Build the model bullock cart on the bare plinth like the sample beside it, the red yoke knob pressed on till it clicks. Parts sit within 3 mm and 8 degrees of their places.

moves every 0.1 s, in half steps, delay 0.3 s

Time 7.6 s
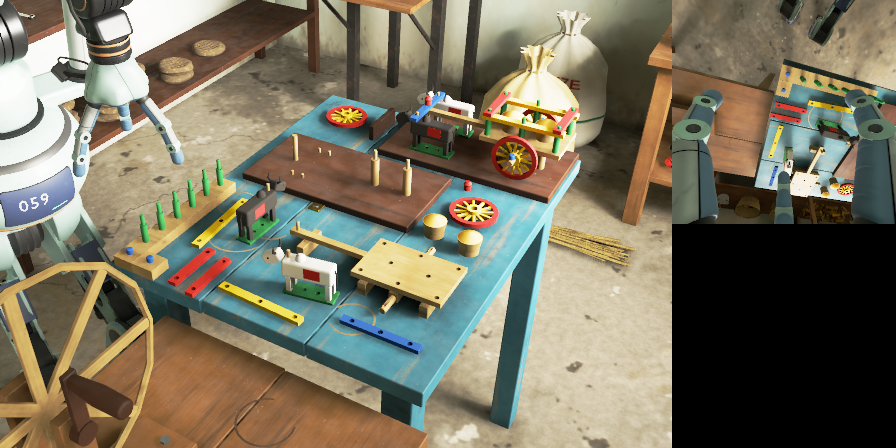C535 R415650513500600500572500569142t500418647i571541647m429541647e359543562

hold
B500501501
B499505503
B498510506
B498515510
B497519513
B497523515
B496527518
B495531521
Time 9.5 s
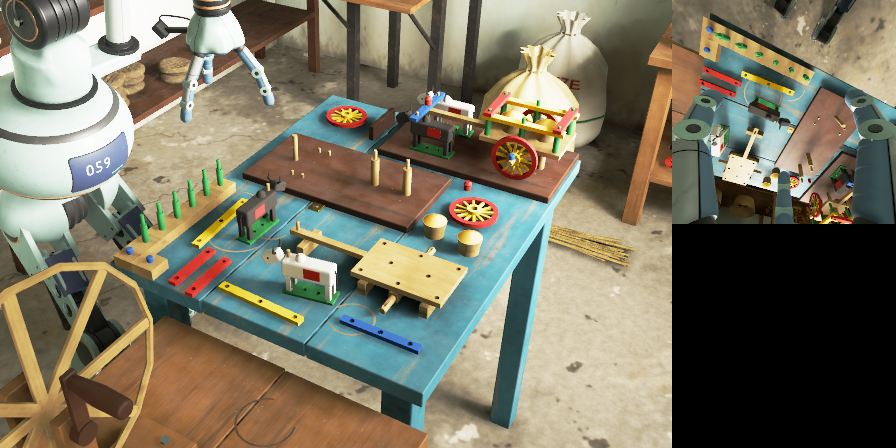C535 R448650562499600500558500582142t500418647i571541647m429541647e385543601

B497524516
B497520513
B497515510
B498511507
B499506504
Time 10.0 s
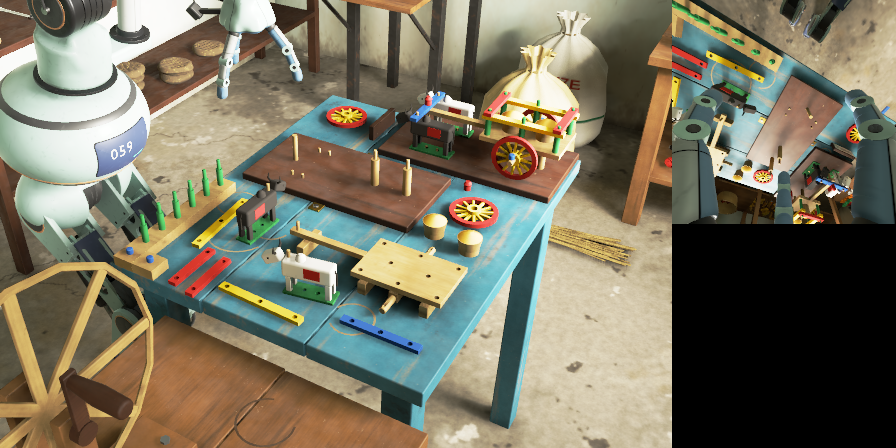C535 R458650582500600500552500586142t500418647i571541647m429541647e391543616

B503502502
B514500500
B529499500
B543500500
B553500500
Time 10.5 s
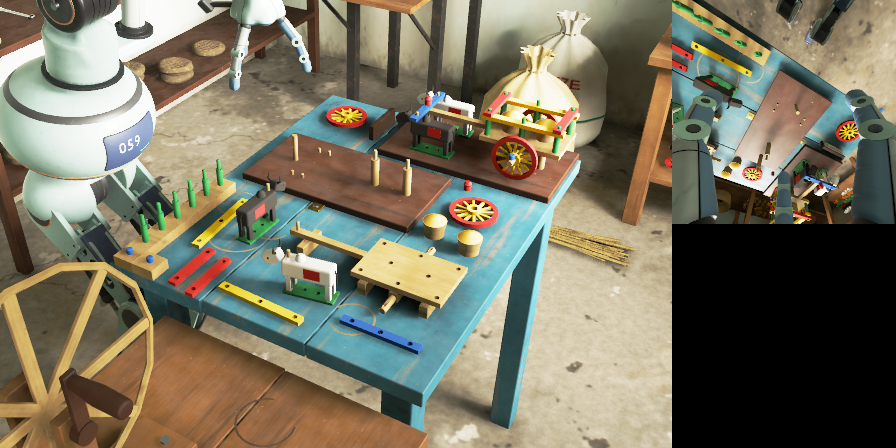C535 R460650587500600500550500587142t500418647i571541647m429541647e394543618

B557500500
B555500500
B546501500
B534500500
B520500500
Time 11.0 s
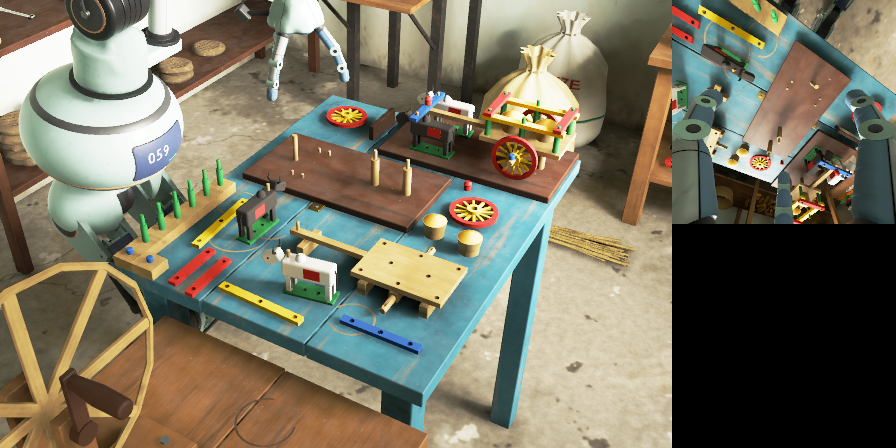C535 R483650574500600500550500587142t500418647i571541647m429541647e418543604

hold
hold
hold
hold
hold
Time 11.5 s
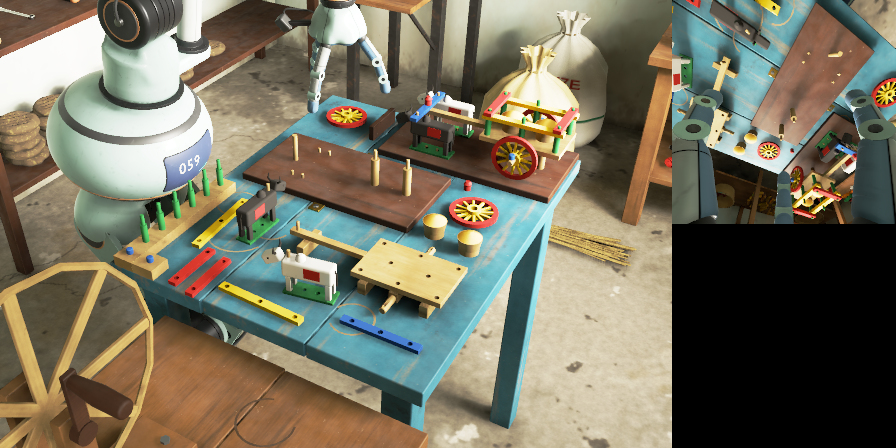C535 R494650567499600500550500587142t500418647i571541647m429541647e427543599

hold
hold
R509500484500504500500t500504500i496498500m504498500
R520500463500508500500t500505500
R532500440500514500500i496498500m504498500
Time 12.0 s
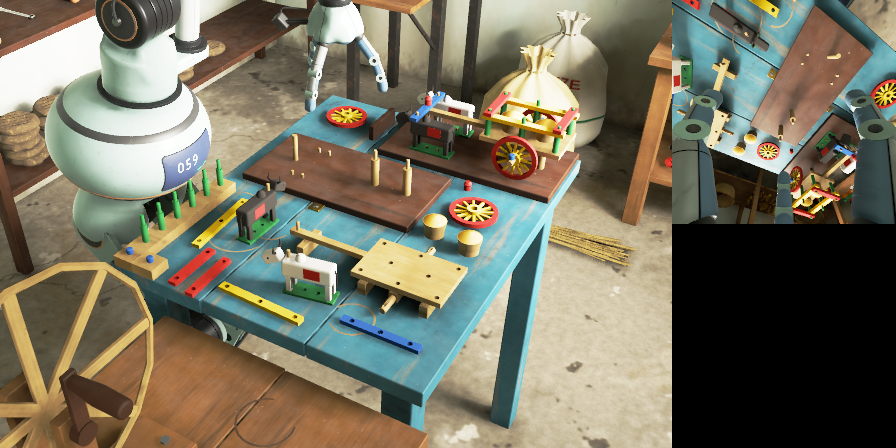C535 R494650568500600500550500587142t500418647i571541647m429541647e426543599

R540500423500518500500t500504501i495497502m505497502
R546502412500520500500t500515503i481489504m519489504
R549502407500520500500t500503501i494497501m506497501
R549500407498520498500t500511502i484491502m515491502
R548502405498522498500t500492498i511506497m489506497
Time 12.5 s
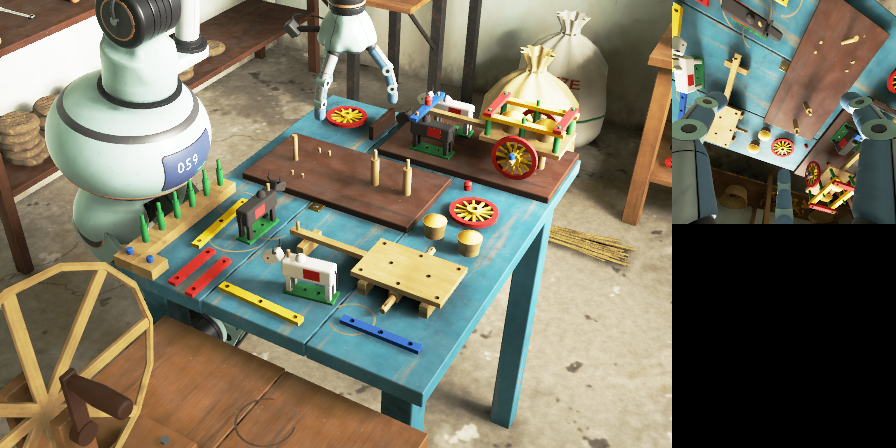C535 R501650553499600501560500580133t500425647i564537648m436537648e437548591

R549506407498522498500
R549512407498522498500
R544530414500520498500m495503498
R542548421500518500500
R536568432498516500500
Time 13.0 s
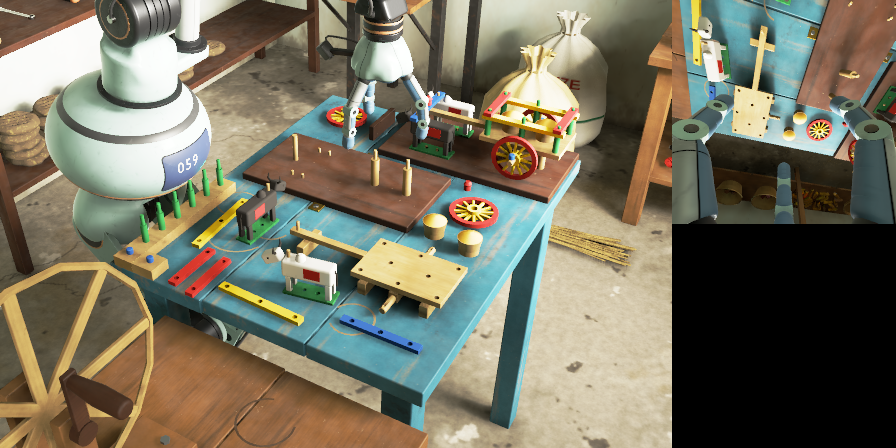C535 R515651528500600500575500567130t500426648i563536648m437536648e451561576

R531584446498512498500
R525592455498510498500
R520594461500508498500
R517584467500508498500
R515568474498506498500
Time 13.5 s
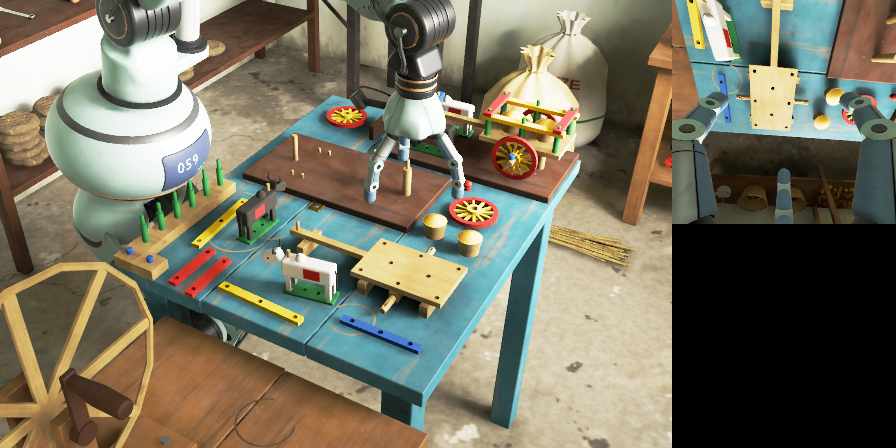C535 R524667509499600501584500555136t500424647i566538647m434538647e463582562

R511544483498504498500
R506524490
R501510496
R500502498
hold
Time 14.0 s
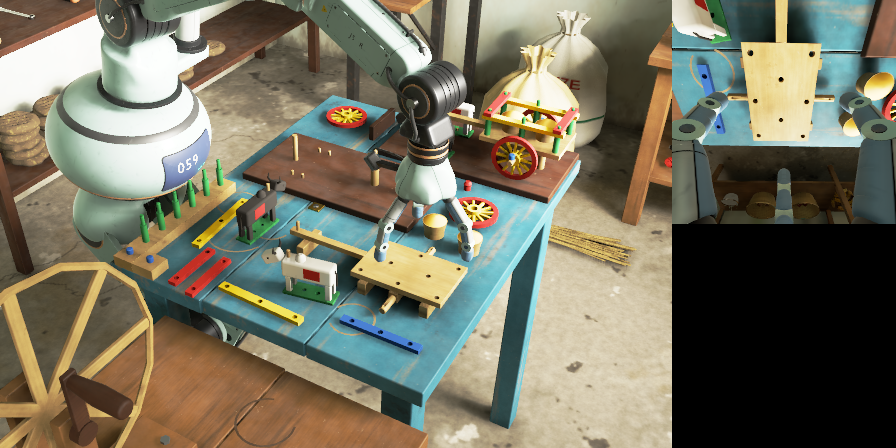C535 R528685502500600500587500550136t500424647i566538647m434538647e468595556

hold
hold
R500516500500502500500
R500532498
R500540498
R500538498
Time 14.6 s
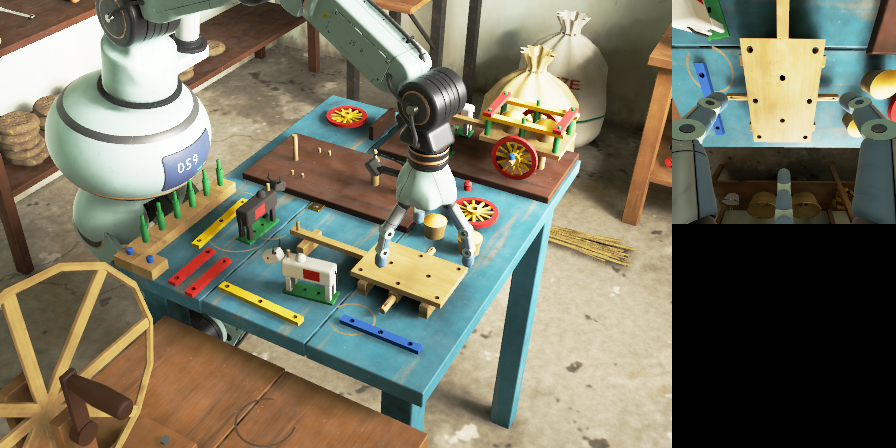C535 R528687501500600500587500549136t500424647i566538647m434538647e468595556

R500532500500502500500
R500528500
R500524500
R500520500
R500514500
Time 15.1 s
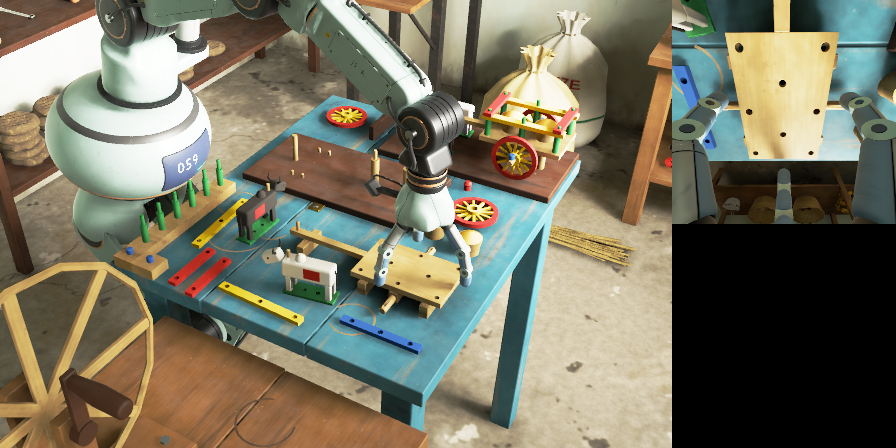C535 R528697501500600500588500548136t500424647i566538647m434538647e469600555

hold
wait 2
Rt500513500i491495500m510494500
hold
Ri491495499m509495499
Rt500497500i499499501m501499501
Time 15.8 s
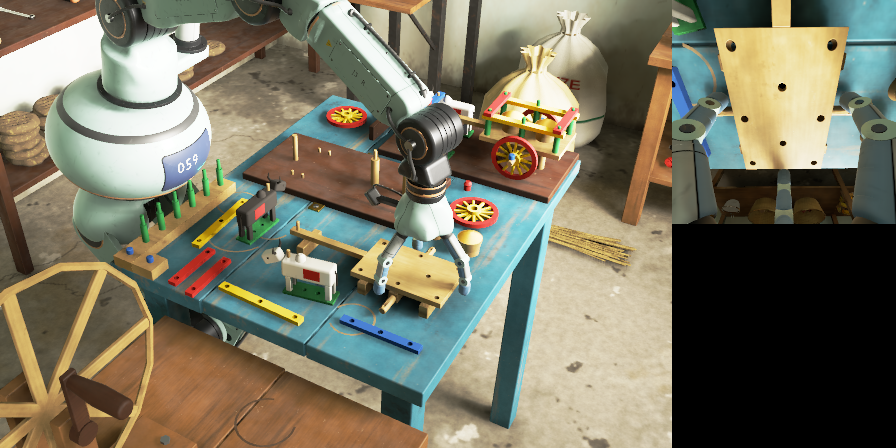C535 R528700501500600500588500548135t500424647i565538647m435538647e470602554

Rt500502502i492495503m508496503
Rt500509502i485490503m515492503
Rt500511501i484490502m516491502
Rt500514500i482490500m517490500
hold
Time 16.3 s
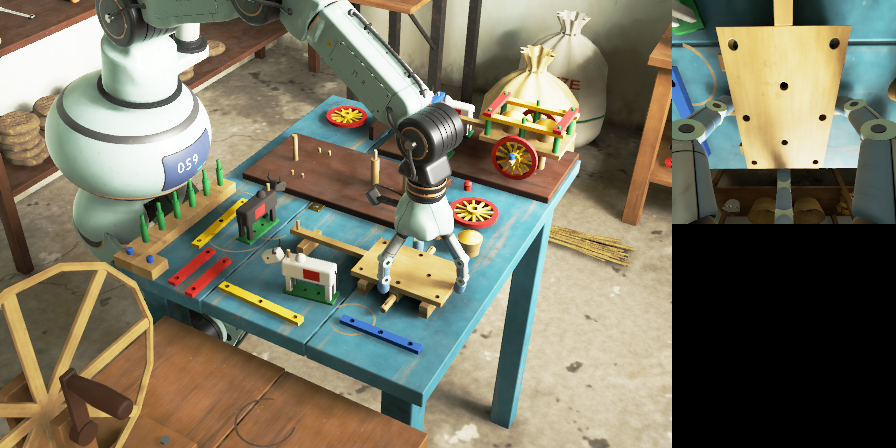C535 R528700501500600500588500548116t500433648i557533648m444532648e470602554

Ri483489500
Rm516492500
R498490502i483488501
R498472509
R494450520
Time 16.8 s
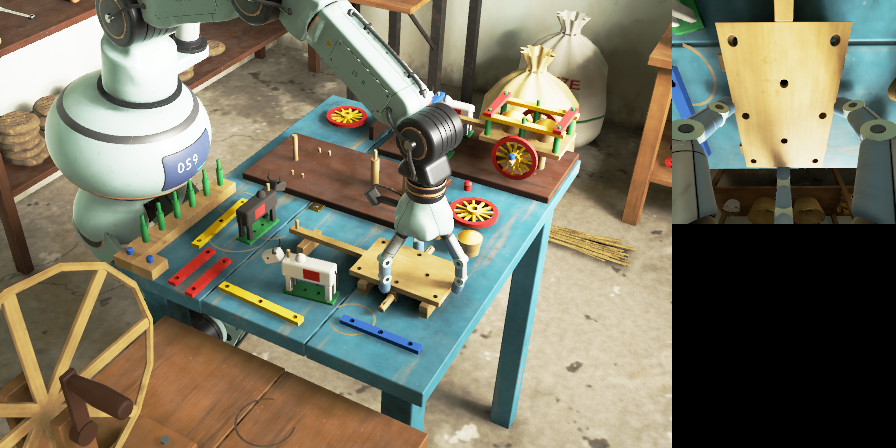C535 R528700501500600500588500548114t500434647i557534647m446531648e470602554

R487430536
R481422553
R477428571
R472448586
R469472597t500513501i484487501m513493500
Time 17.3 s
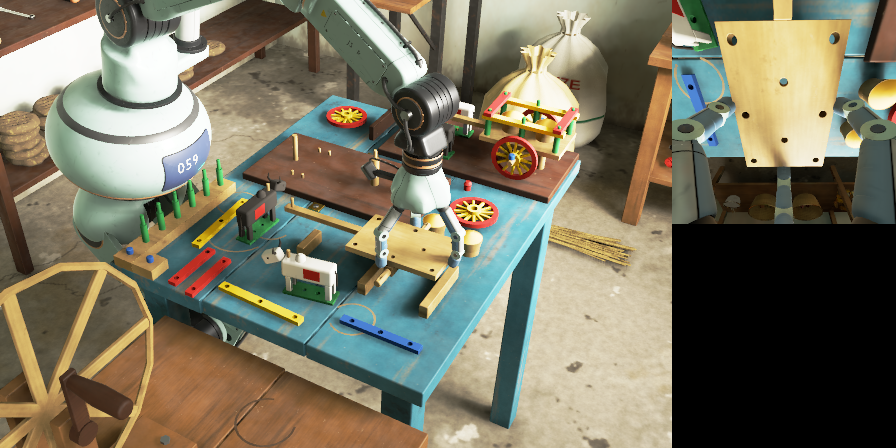C535 R526686508500600500588500548113t500434647i557534647m447531648e466587560

R467490600502498502500
R466496604
R469498597
R472500584
R479500560
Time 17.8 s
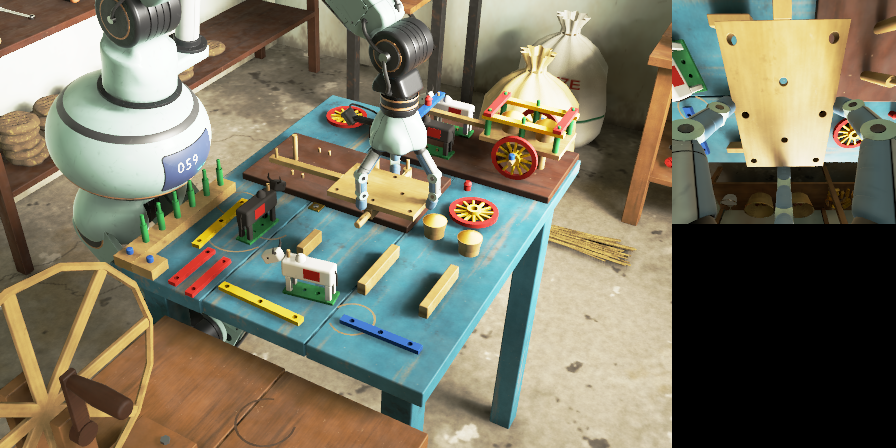C535 R517679534501600500587500549113t500434647i557533647m447531648e458567575

R489498535
R496498517
R497500507i484486501
R498500502
hold
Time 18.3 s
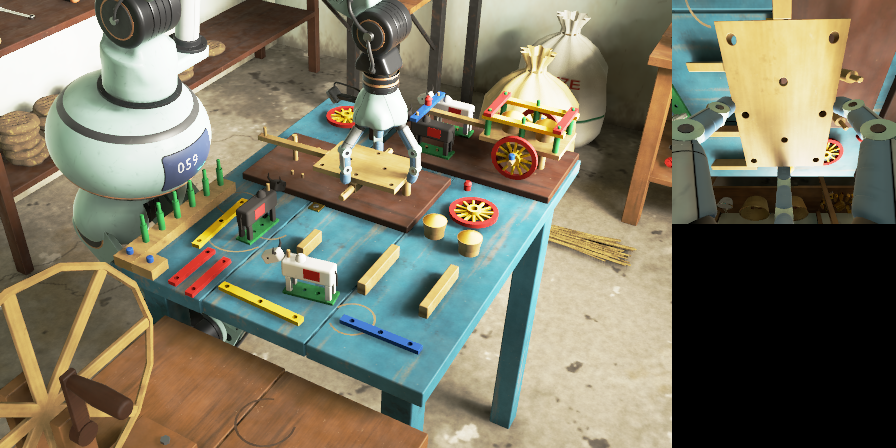C535 R513679548500600500587500549113t500434647i557533647m447531648e455561582

hold
hold
R512500516
R524500536
R536500551500502502500
R540502561
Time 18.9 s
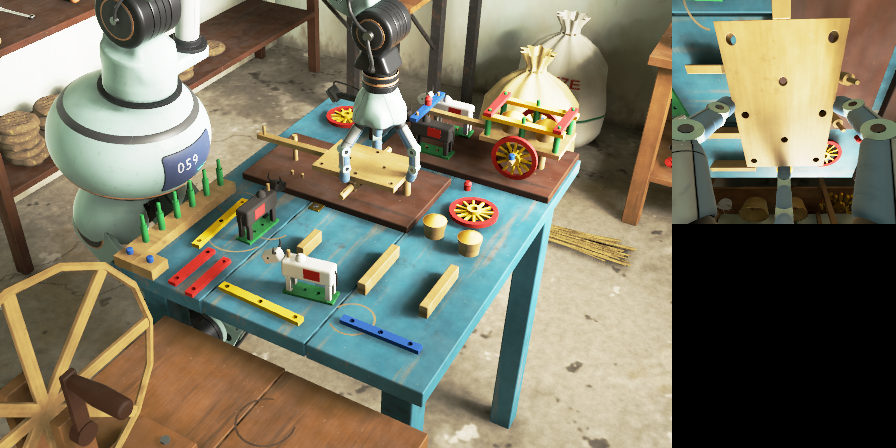C535 R513679550500600500587500549113t500433647i558532647m447531648e455561582

R540502559502502500500
R534502552502502500500t501514501m511492501
R522506532
R511510514
R503512505
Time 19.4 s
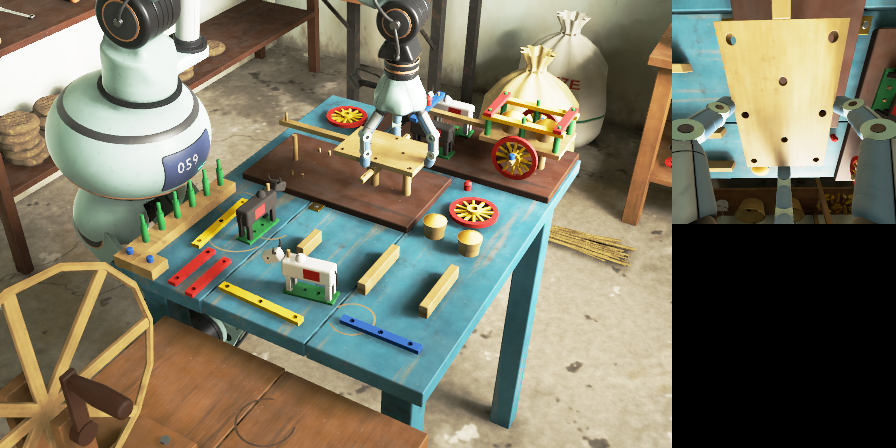C535 R523680564499600501588500547113t500433647i558532647m447530648e460563588

R500514500
R500516500
R500516500t501515501i483486501m511493500
R500514500t501514501
R500514500t501515501
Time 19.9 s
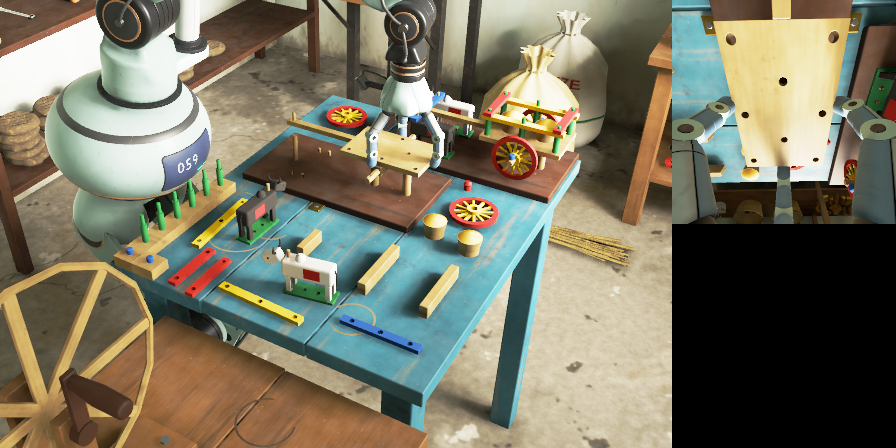C535 R525683566499600501588500547113t500433647i557532647m447530648e462565588

R500514500
R500514500
hold
R500502500t501515501i483485501m510494501
Rt501515501
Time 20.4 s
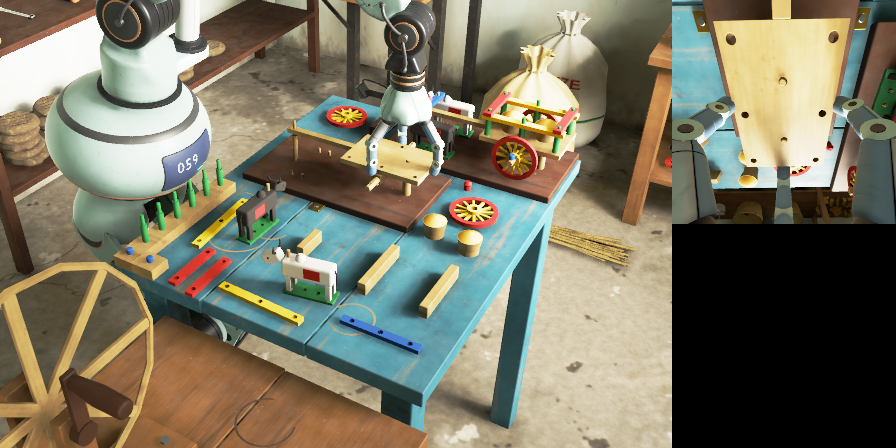C535 R525687566499600501588500547113t500433647i557532647m447530648e464567587

Rt501515501
R500500500t501511501i487489501m507495500
Rt500504500i496496500m502498500
Rt500499500i501501500m499501500
Rt500497500i503501500m497502500
Rt500495500i504502500m496503500
Rt500492500i508505500m491505500
Rt500494500i505504500
Rt500498500i502502500m494504499
hold
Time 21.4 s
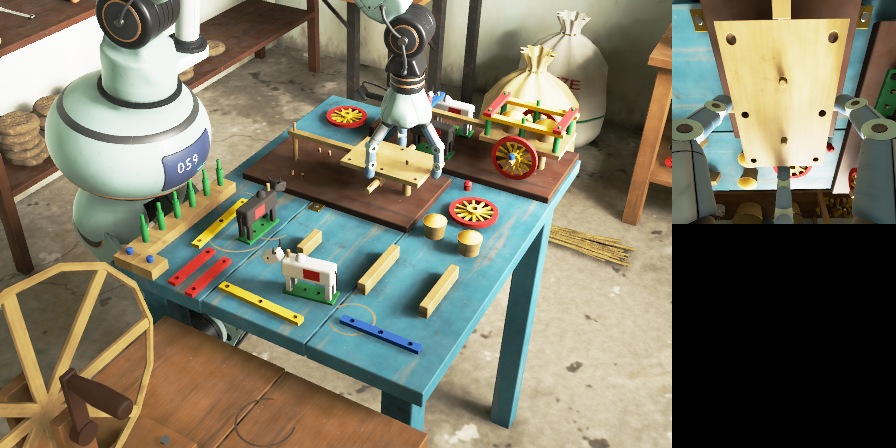C535 R525688566499600501588500547126t500427647i563536647m441534648e464567587

hold
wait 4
R500498500
hold
R500494500
R500484500
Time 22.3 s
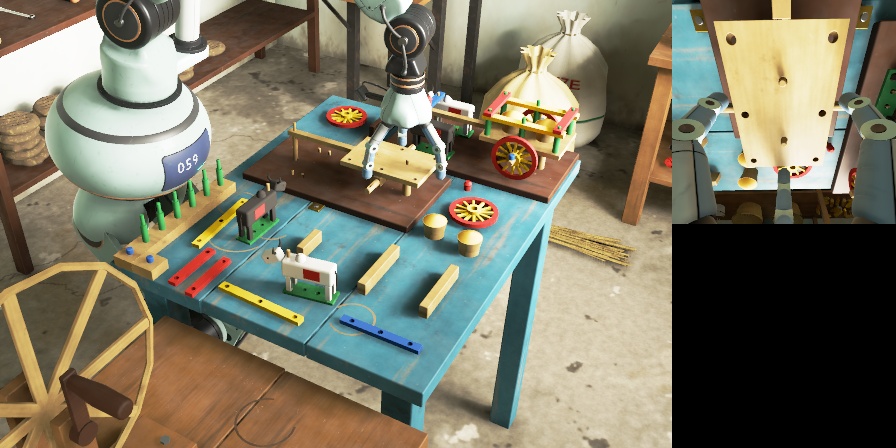C535 R525688566499600501588500547134t500425647i565538647m435537647e464567587

R500474500
R500470500
R500470500
R500482500
hold
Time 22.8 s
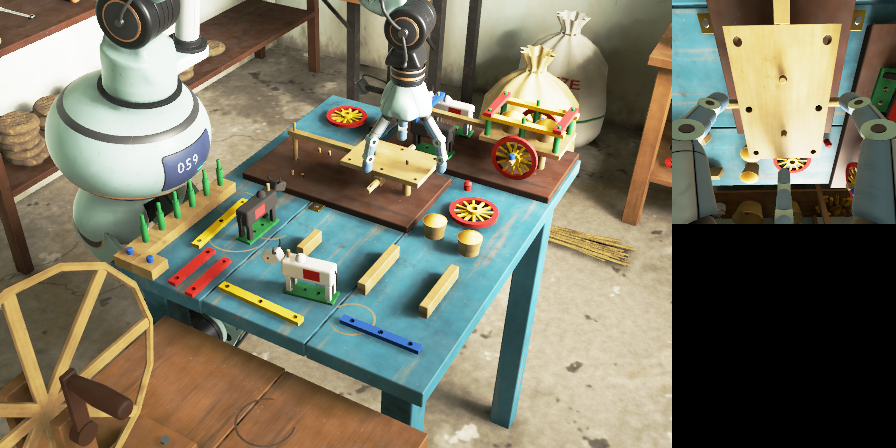C535 R525683566500600501588500547134t500425647i565538647m435537647e462564588

R500500500
hold
R498498502500502500500t500506500i496498500m505497500
R495486513504512499500t500507501i497498501m504498501
R492474526508524498500t500515502i482490503m519489503
R485464544514538499500t500502499i498499499m503498499
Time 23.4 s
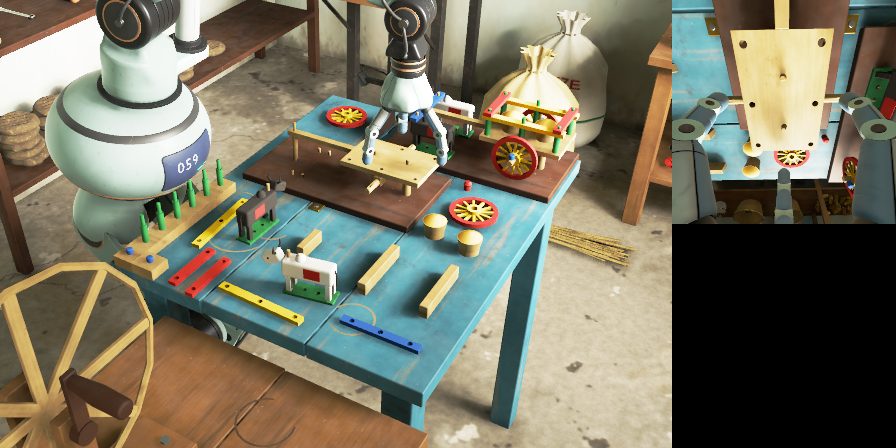C535 R525680566499600501588500547131t500426647i564537647m436537647e461563588

R481462560520548500500m500500499
R478468568523556501500t500496499i503502498m496502498
R477480571523558503500t500501500i499499499
R477490571524558505500t500511501i486492501m514492500
R475496571526558508500t500526499i469482498m532482497
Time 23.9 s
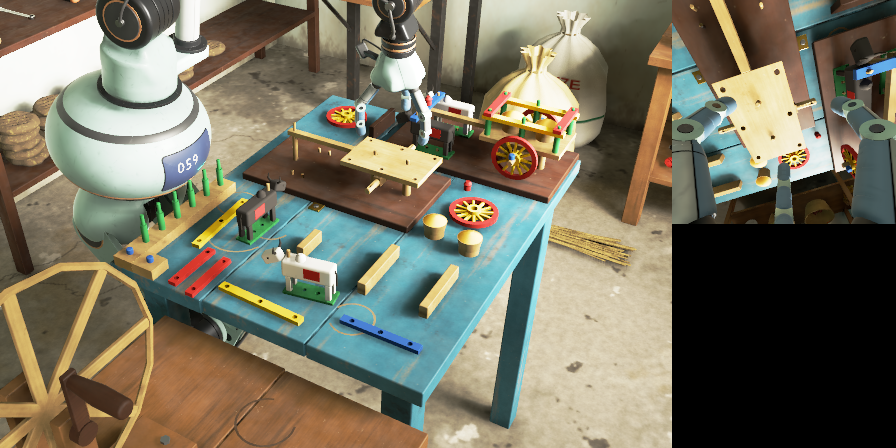C535 R521672580503599514599495511118t500432647i559534647m443533647e453556592

R477500571527558510500t500499499i502501499m498502499
R477502571527556512500t500491499
R477502571528556514500m481511500
R476500569528554516500
R475500571531554518500
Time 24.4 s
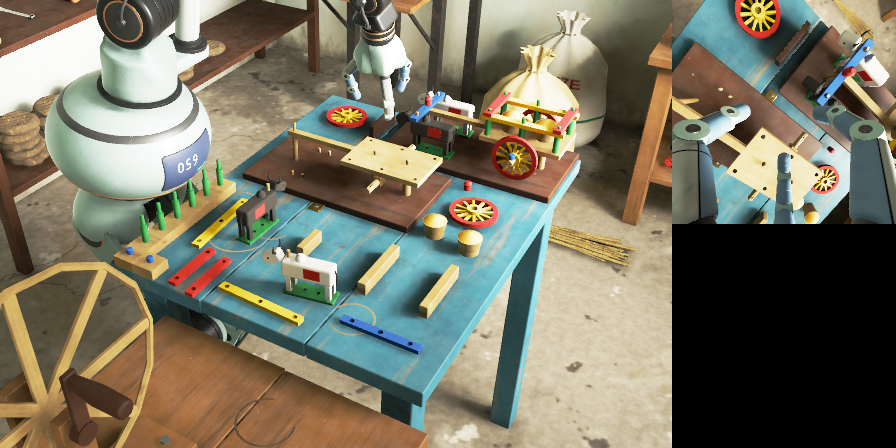C535 R514670600509594533590507457098t500440647i549528647m452528647e448552595

R477502571529552520500
R477504571530550524500
R477508571532550526500
R477516571532548526500
R476526569531546528500
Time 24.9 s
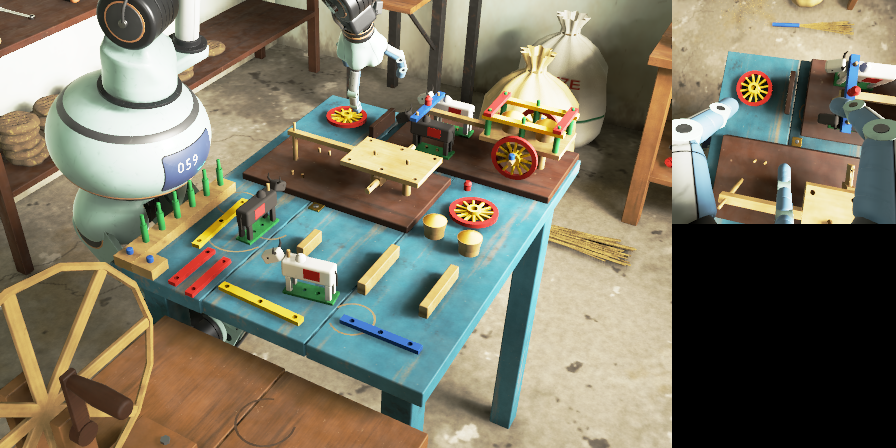C535 R508671620514585551555537425113t500435647i556532646m444533647e445550598

R475536571532546532500
R477544571532544532500
R480550564529538528500
R483550553526530525500
R487538536518520518500
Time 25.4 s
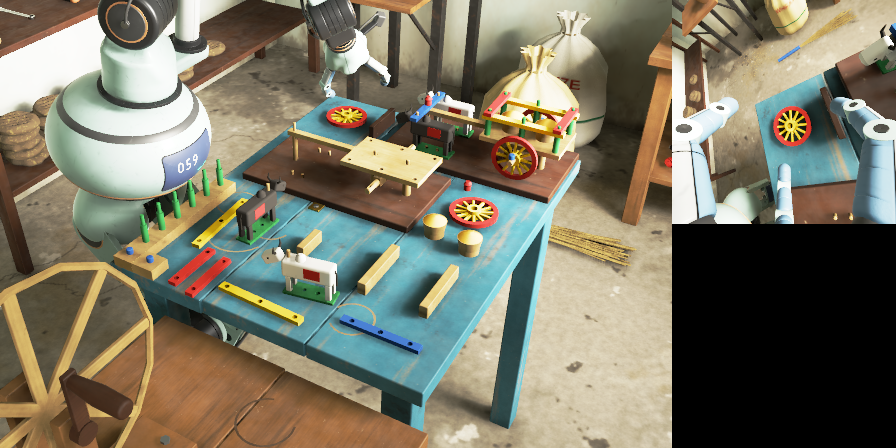C535 R502678640519572567505568427113t500435647i556532646m444533647e453555599

R494522518508512510500
R496508509505504503500
R499502504502500502500
hold
R500500500
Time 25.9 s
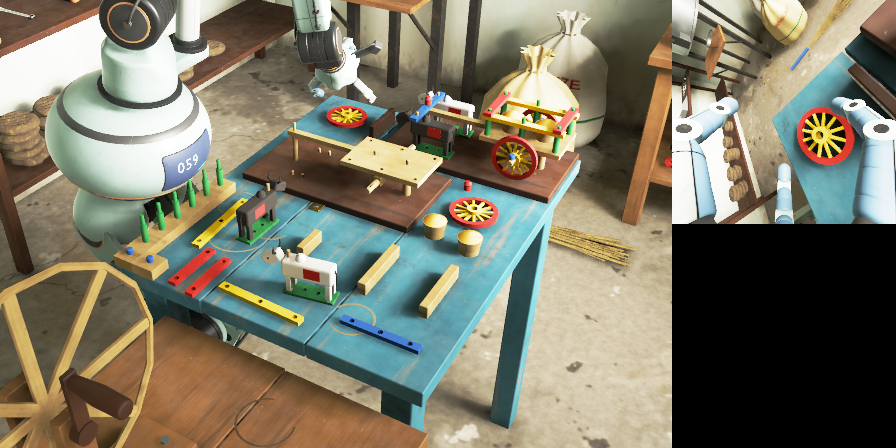C535 R499686649521564574483576438113t500435647i556532646m444533647e463562600

hold
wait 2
R502516498
R502534498
R502540498500502500500
R503540497
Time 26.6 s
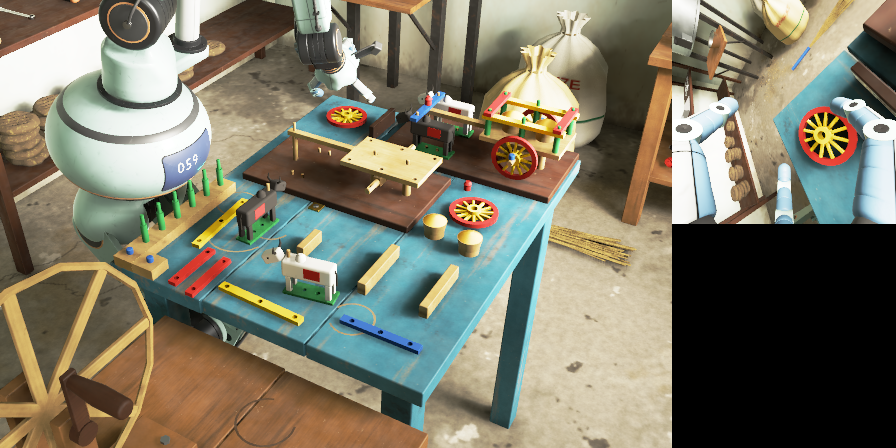C535 R499687649520564574483577438113t500435647i556532646m444533647e465563600

R502534498
R500528498
R500524498
R500520500
R500514500
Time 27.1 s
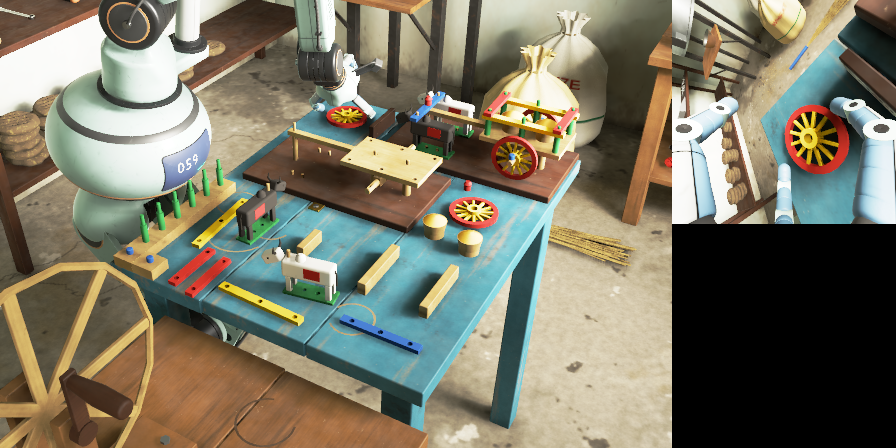C535 R500697648521564574482577438113t500435647i556532646m444533647e472572599

hold
hold
Ri500504501m500504500
Rt500508500i493499500m506500500
Rt500514500i488496500m512496500
Rt500512500
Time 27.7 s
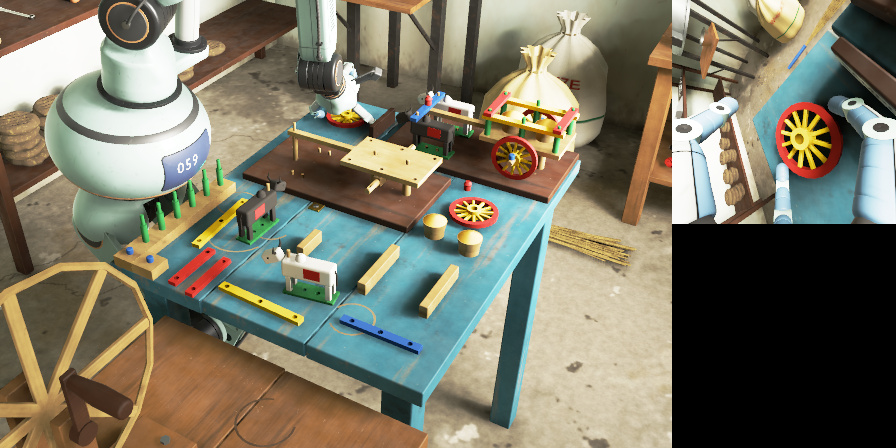C535 R500700648521564573482576438112t500435647i556530646m444530647e474574598

Ri494498500m506499500
Rt500503500i500502500m500502500
Rt500503500
Rt500505500
hold
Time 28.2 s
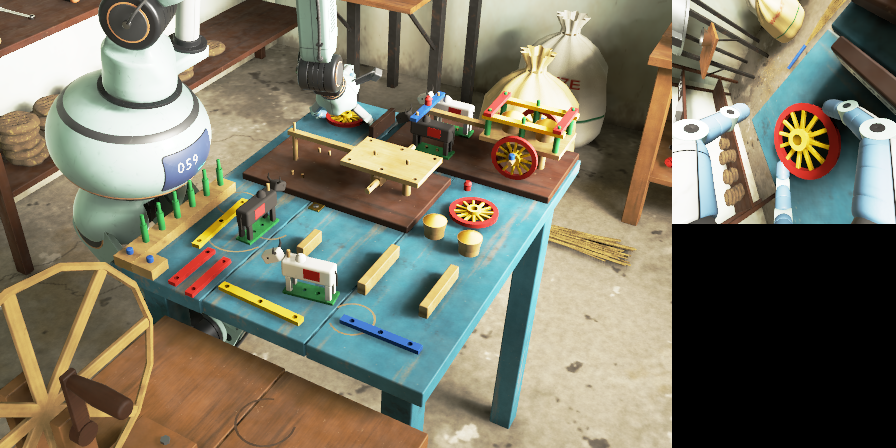C535 R500700648521564574482577438095t500449647i551527646m449527646e474574598

Rt500504500
Rt500501500i495499501m505499501
Rt500504499i490496500m510496500
Rt500506499i486494500m514494500
Rt500506499
Ri487495500
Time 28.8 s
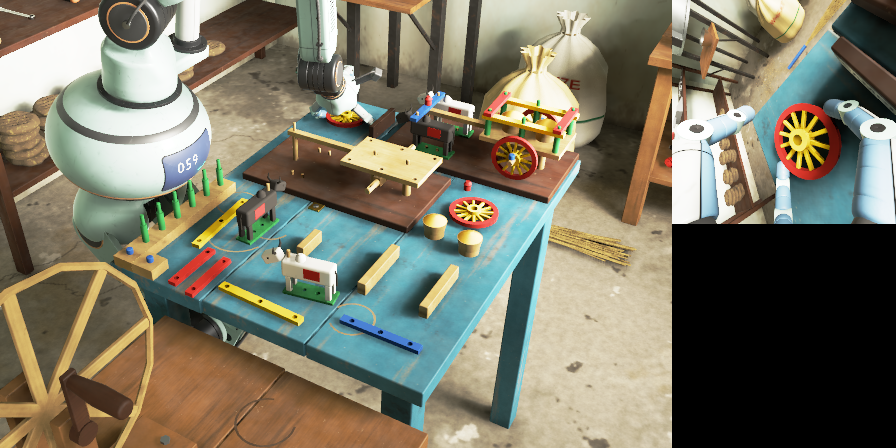C535 R500700648521564574482577438090t500455646i550527647m449527647e474574598

hold
hold
hold
hold
hold
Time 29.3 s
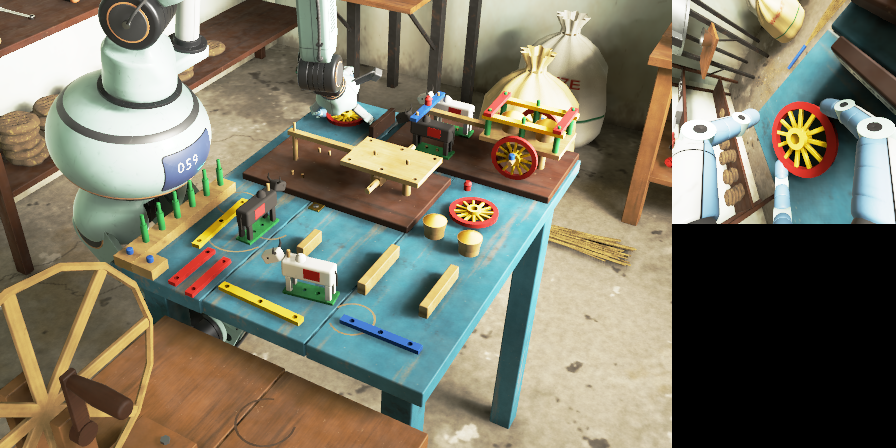C535 R500700648521564574482577438084t500461645i550524647m450525647e474574598

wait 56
R500484500
R500466500
R498454500
R498446500
R500428500
R502408500
R500398500
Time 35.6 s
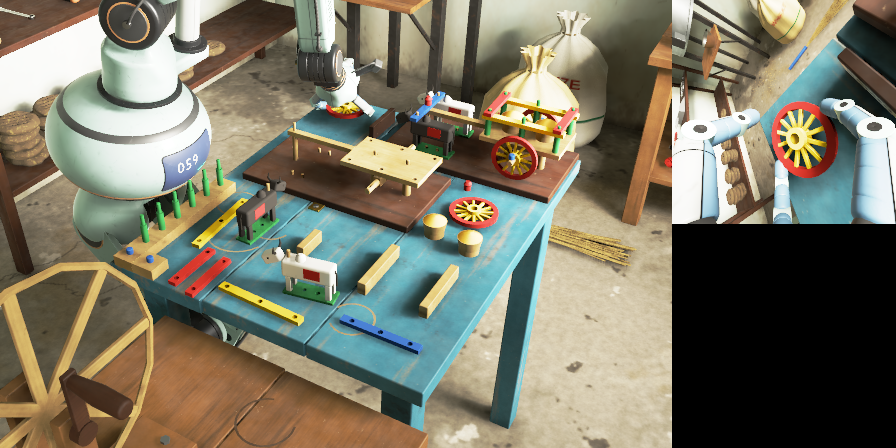C535 R500693648521564573482576438084t500461645i550524647m450525647e467566599

R500396498500498498500
R502408481497490486500
R503430460492480475500
R503460440488470466500
R503488430485464458500
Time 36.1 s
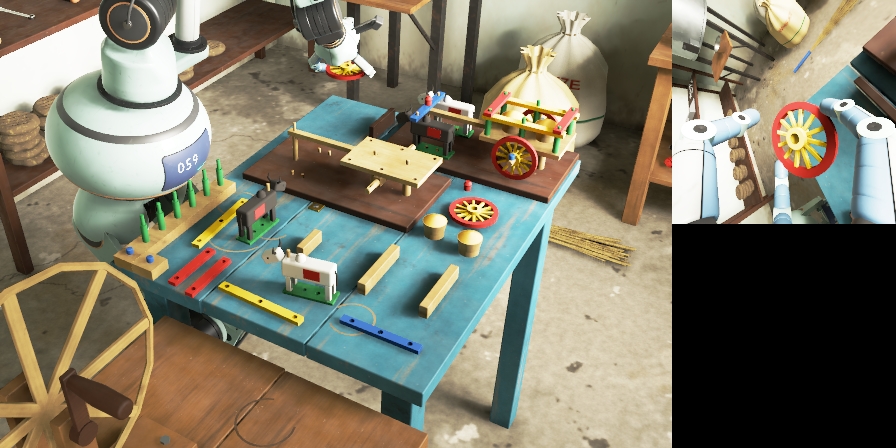C535 R500668647522565573484576437084t500461645i549524647m450525647e444549601

R503498423482462455500
R501500424482462457500
R502500426482462457500
R504502425480462457500
R502502426480462457500
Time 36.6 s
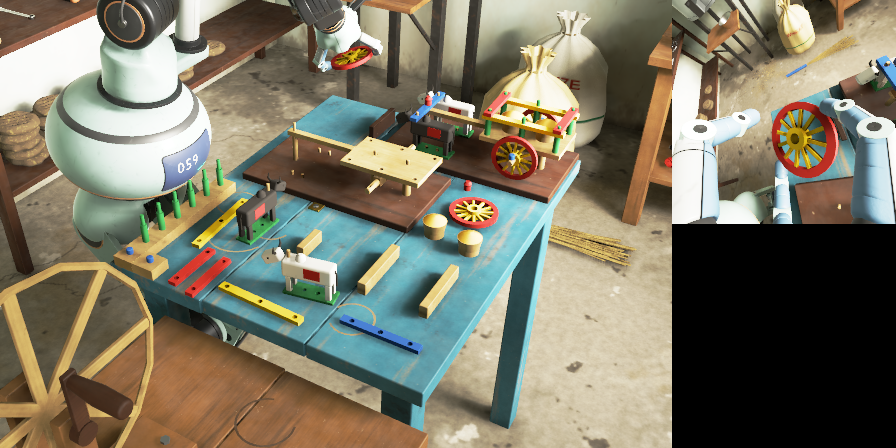C535 R500660630524566571531564430084t500461645i549524647m450525647e438547597

R501500424480460457500
R501500424480460457500
R503500423478460458500
R502500426479460460500
R502500426481460459500
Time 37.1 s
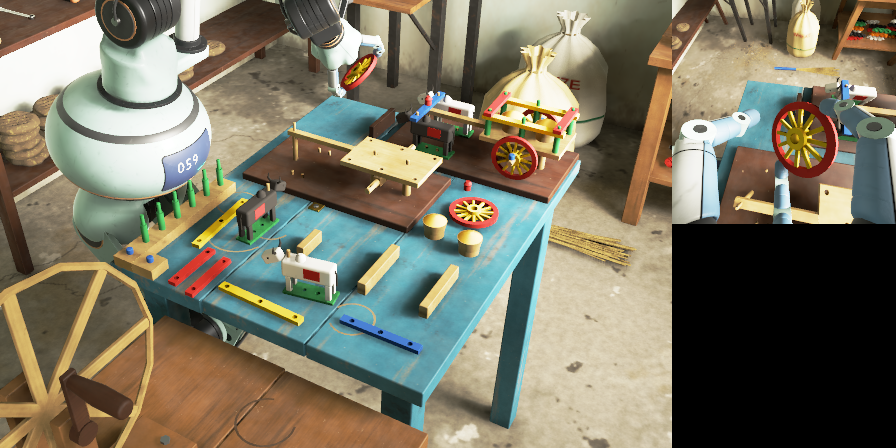C535 R501660609526568568575530441084t500461645i549524647m450525647e439549591

R502500426479460460500
R504500425479460460500
R502502426479460460500
R501500424479458460500
R501500424477458460500
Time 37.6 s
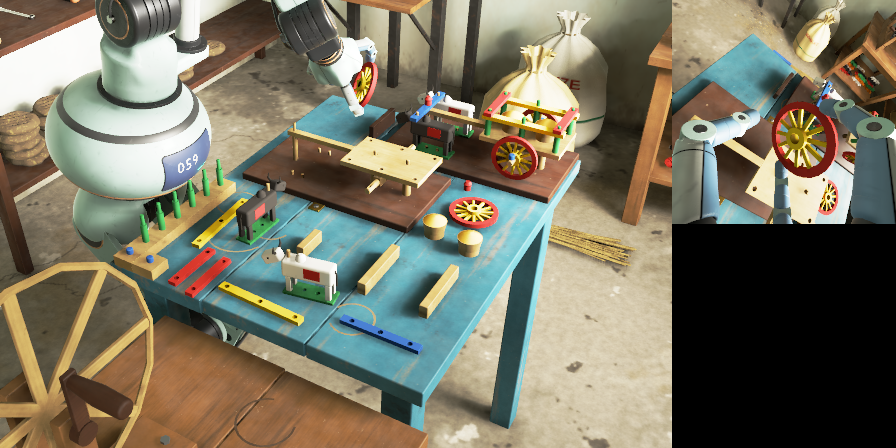C535 R501660588528571565595487473084t500461645i549524647m450525647e440551584

R504500425477460462500
R504500425477458460500
R501500424477458460500
R501500424477458462500
R502502426476458464500
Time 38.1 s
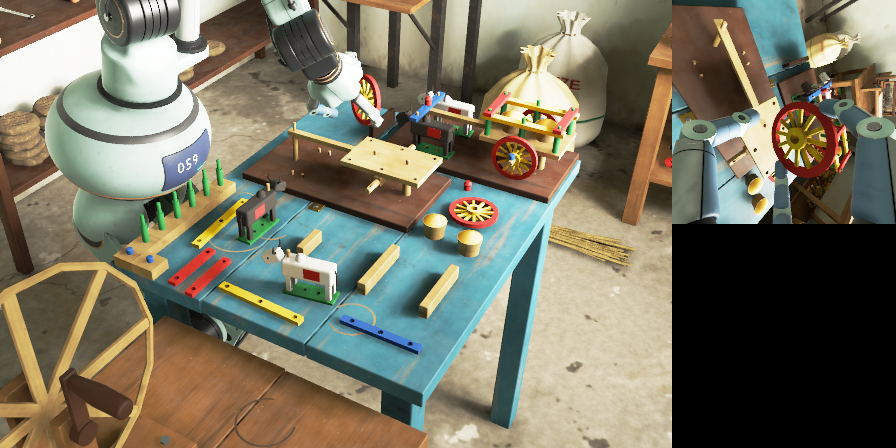C535 R502660567530573562586451515084t500461645i549524647m450525647e442556575

R502506426475458463500
R502518428478460464500
R501552451484472475500
R501586475491488488500
R500604492
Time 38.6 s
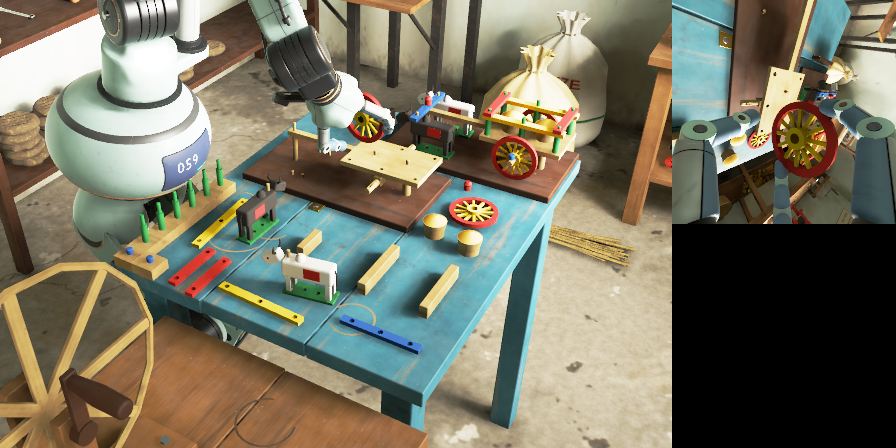C535 R502661546533574558549434557084t500461645i549524647m450525647e443562565

R500604498
R500592502498500500500
R500576502
R500550500
R500526500500500500500
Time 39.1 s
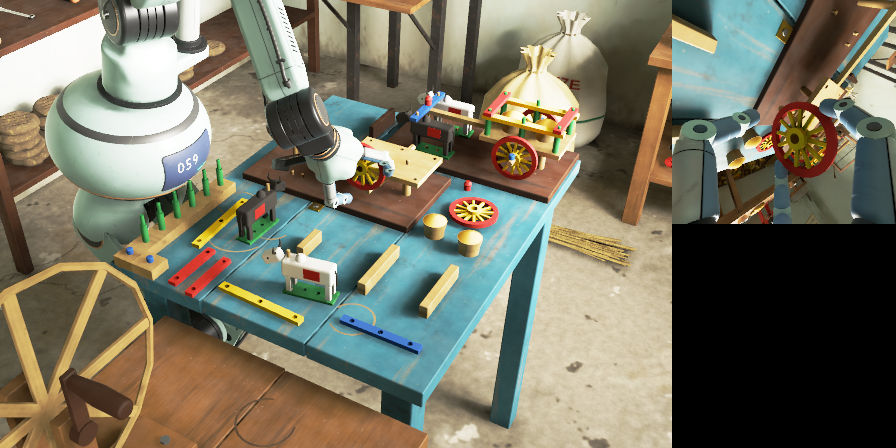C535 R502685541534575557538433564084t500461645i549524647m450525647e450576555

R500510500
R500504500
hold
hold
hold
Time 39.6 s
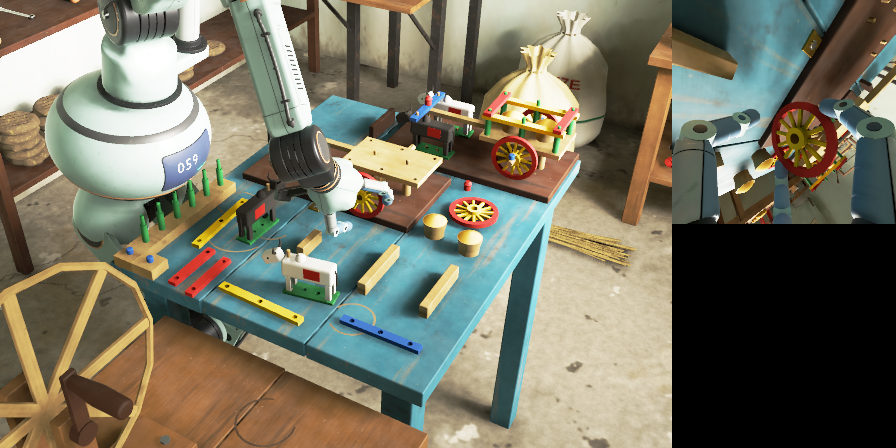C535 R503695541534575557538433565084t500461645i549524647m450525647e452581552

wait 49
R503502505502502500500
R507502511504502499500
R507502511
R506500509
R507500513
R510500516
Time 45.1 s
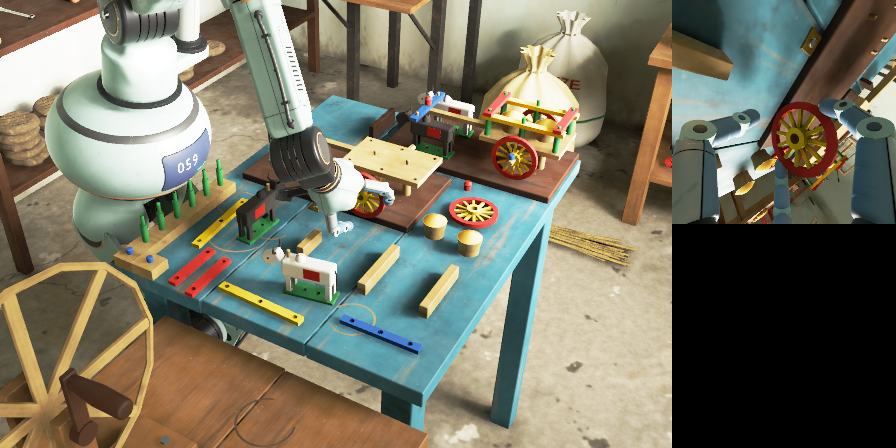C535 R503695543534574558538432563084t500461645i549524647m450525647e453581552

R509500514
R507500513
R504500507
R503500503
hold
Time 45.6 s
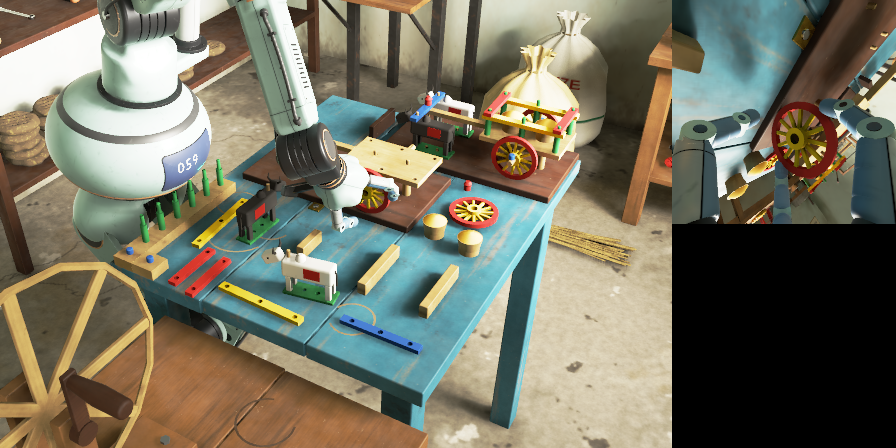C535 R506695546534574558538432563084t500461645i549524647m450525647e454580554

hold
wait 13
R500498500t500499501i489497500m512497500
Rt500491502i495501501m506500501
R500498500t500478502i505507501m496506501
Rt500473500i511510500m490510500
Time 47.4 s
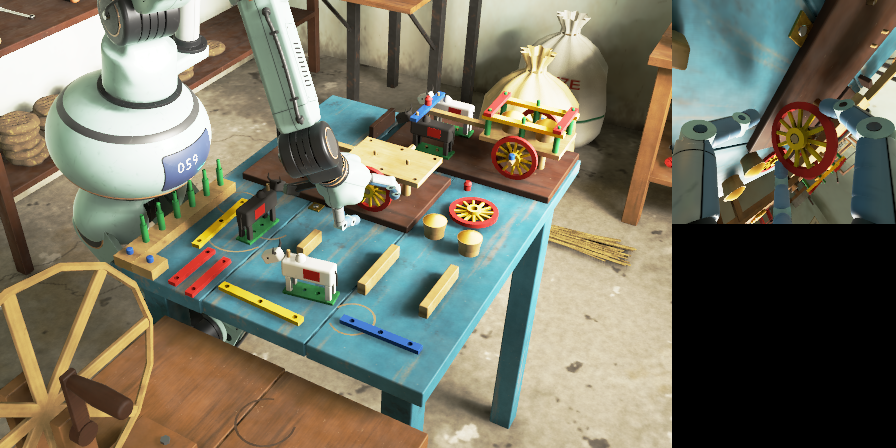C535 R506695547534574558538432563084t500461646i549523647m450524647e454580554

Rt500479499i511510499m490510499
Ri507506499m493506499
R500500500495502503500t500492499
R500498500487500507500t500492499
R500496500480500513500t500492499
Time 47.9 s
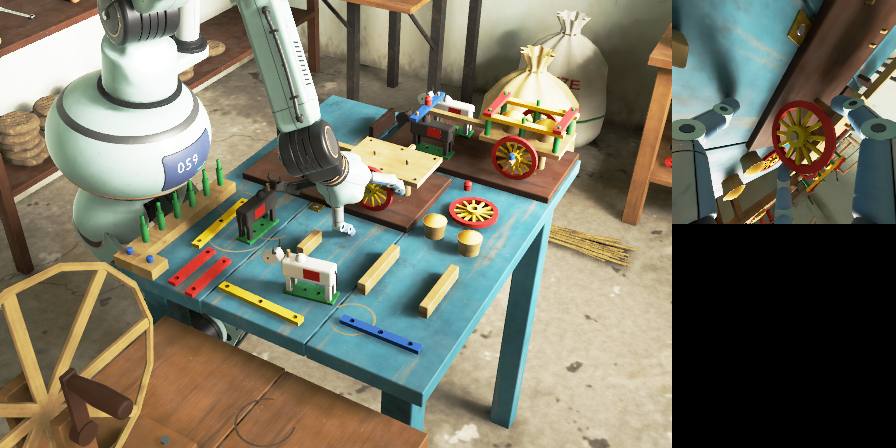C535 R506695547534574558538432563119t500436647i560534647m440535647e454580554

R500492500475500516500t500496499
R502490500469498519500t500501500
R502490502468498520500
R502490502466500520500
R500490502466500520500t500501500
